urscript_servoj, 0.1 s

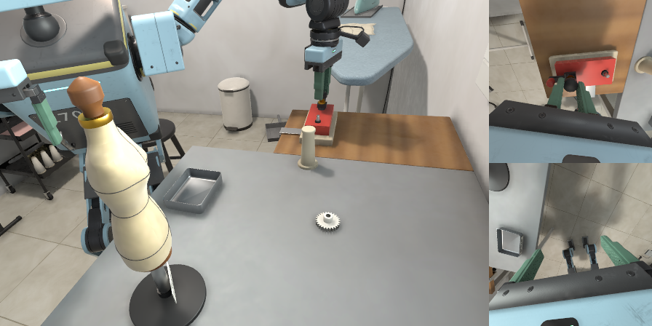R joints 152 10 -90 81 -65 98 -106, 499 4 192, 0 0 -100, 0 -100 0, 110. L joints 50 137 -46 103 135 -63 17, 302 624 91, 0 -1 -100, 65 -76 1, 25. Torso joints 262. Base. Camera 1003 284 410, -82 14 -56, 23 97 -10
servoj([2.6543, 0.1669, -1.5722, 1.4208, -1.1330, 1.7083, -1.8572]) # right
rq_move(0) # right
servoj([0.8761, 2.3845, -0.8061, 1.8063, 2.3476, -1.0962, 0.2895]) # left
rq_move(198) # left
set_torso([0.262])
set_base([0.000, 0.000, 0.0000])

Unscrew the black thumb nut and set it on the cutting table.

servoj([2.6590, 0.1637, -1.5698, 1.4181, -1.1308, 1.7115, -1.8556]) # right
servoj([0.8028, 2.4410, -0.8278, 1.7957, 2.4421, -1.0492, 0.6626]) # left
rq_move(220) # left
set_torso([0.260])
set_base([0.000, 0.000, 0.0002])
